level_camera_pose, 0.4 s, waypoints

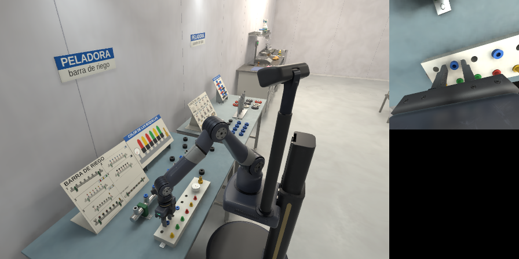R -141 876 700, 0 100 -1, 43 1 90, 35. Base. Camera 925, 0 47 88, 100 1 0
R465719425500600499543501590035 B500500500

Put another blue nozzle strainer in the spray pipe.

R465720425
